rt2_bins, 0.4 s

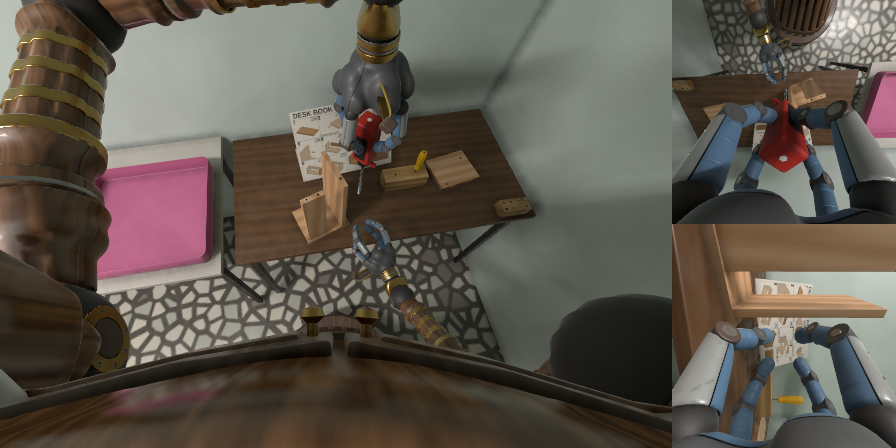R 525 -87 119, 89 46 -1, 33 -63 71, 50, tips 0 -35 179, 34 0 179, 0 35 179, -34 0 179. L 495 -50 635, 0 -2 -100, -80 60 -1, 35, tips 0 27 177, 27 0 177, 0 -27 177, -28 0 178. Base. Camera 93 6 1079, 43 1 -90, 2 -100 0

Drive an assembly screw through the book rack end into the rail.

0 129 128 128 128 128 128 190 128 128 128 128 128 128 128 128 128 128 128 128 129 127 128 128 128 128 229 128 128 128 128 128 128 128 128 128 128 128 128 117 137 136
